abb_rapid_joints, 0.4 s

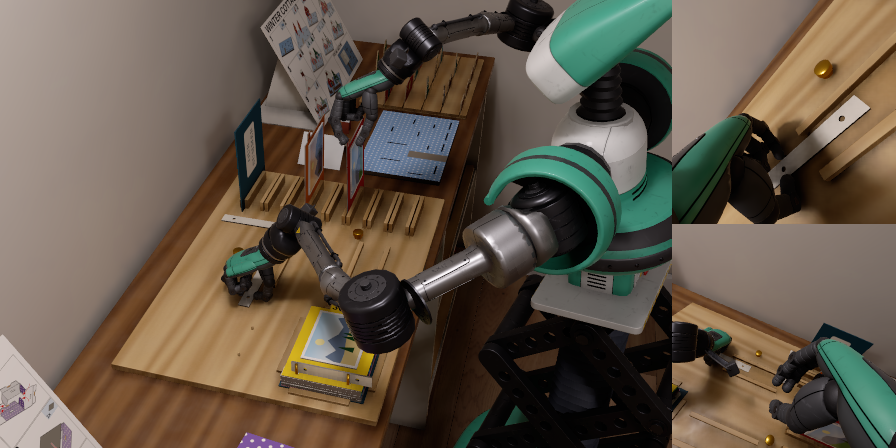R joints 104 33 -81 111 73 -69 74, 477 56 1078, -8 33 -94, 97 25 0, 15, tips 15 32 124, 24 61 125, 7 62 126, -10 40 66, -21 39 60. L joints 68 57 -77 99 35 -67 61, 569 292 813, -3 16 -99, -98 -19 0, 10, tips 17 -28 107, 18 -63 108, 7 -44 64, -10 -41 57, -22 -41 52. Torso joints 239. Base. Camera -208 1284 1923, 41 -69 -60, -86 -51 0
T_ROB_R: MoveAbsJ [104.4,33.4,-80.5,110.9,73.0,-68.6,73.6], vmax, fine, tool0;
T_ROB_R: g_MoveTo 14.5;
T_ROB_R: Set_thumb [14.6,31.9,124.4];
T_ROB_R: Set_index [23.8,61.2,125.5];
T_ROB_R: Set_middle [6.6,61.6,125.5];
T_ROB_R: Set_ring [-9.7,40.4,65.7];
T_ROB_R: Set_little [-21.4,39.2,59.5];
T_ROB_L: MoveAbsJ [68.0,56.6,-77.4,98.8,35.2,-67.3,60.7], vmax, fine, tool0;
T_ROB_L: g_MoveTo 10.1;
T_ROB_L: Set_thumb [17.5,-28.5,106.7];
T_ROB_L: Set_index [17.8,-63.4,107.7];
T_ROB_L: Set_middle [6.8,-43.8,63.6];
T_ROB_L: Set_ring [-9.9,-40.7,56.7];
T_ROB_L: Set_little [-22.1,-40.5,52.2];
Set_torso [239.3];
Set_base [0.0,0.0,0.0];

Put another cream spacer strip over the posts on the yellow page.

T_ROB_R: g_MoveTo 14.7;
T_ROB_R: Set_thumb [14.6,31.7,124.5];
T_ROB_R: Set_index [23.8,61.0,125.5];
T_ROB_R: Set_little [-21.0,39.1,59.6];
T_ROB_L: MoveAbsJ [68.1,56.7,-77.4,99.1,35.2,-67.7,60.7], vmax, fine, tool0;
T_ROB_L: g_MoveTo 18.5;
T_ROB_L: Set_thumb [16.5,-23.0,106.7];
T_ROB_L: Set_index [16.8,-70.2,107.6];
T_ROB_L: Set_middle [6.3,-43.1,72.5];
T_ROB_L: Set_ring [-9.9,-40.5,62.5];
T_ROB_L: Set_little [-21.2,-40.0,55.8];
Set_base [0.0,-0.1,0.0];
